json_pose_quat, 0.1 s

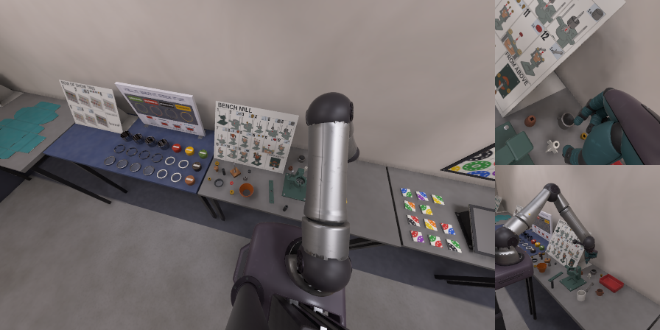R 577 -36 972, -2 8 -100, 89 45 2, 19, tips 15 23 125, 15 71 126, 6 43 74, -10 40 66, -21 39 60. Base. Camera 9 172 1716, 50 14 -85, 26 -97 0
{"arm": {"position": [0.577, -0.036, 0.972], "rotation": [0.029, -0.522, -0.852, -0.030], "gripper": 0.019, "thumb": [0.015, 0.023, 0.125], "index": [0.015, 0.071, 0.126], "middle": [0.006, 0.043, 0.074], "ring": [-0.010, 0.040, 0.066], "little": [-0.021, 0.039, 0.060]}, "base": [0.000, 0.000, 0.000]}

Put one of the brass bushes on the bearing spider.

{"arm": {"position": [0.626, -0.054, 0.930], "rotation": [0.015, -0.562, -0.827, -0.025], "gripper": 0.013, "thumb": [0.015, 0.026, 0.125], "index": [0.015, 0.069, 0.126], "middle": [0.006, 0.043, 0.075], "ring": [-0.010, 0.040, 0.067], "little": [-0.021, 0.040, 0.060]}}
